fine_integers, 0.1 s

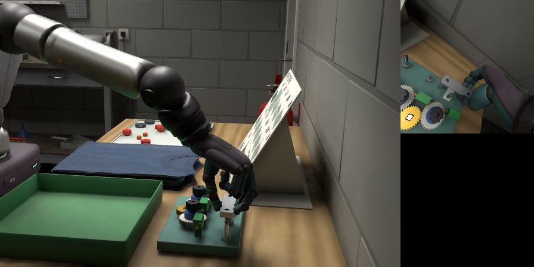R 696 -286 87, 1 1 -100, 100 0 1, 19, tips 16 29 124, 24 63 125, 7 63 126, -10 43 56, -22 42 51. Base. Camera 733 -1094 412, -11 97 -24, 99 11 2
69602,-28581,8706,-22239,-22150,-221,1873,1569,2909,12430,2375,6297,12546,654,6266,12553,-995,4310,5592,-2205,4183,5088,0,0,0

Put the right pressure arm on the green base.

69656,-28548,7906,-22235,-22149,-225,424,1713,4889,11830,2234,5441,12304,595,5341,12130,-1005,4333,5588,-2169,4185,5078,3,5,0
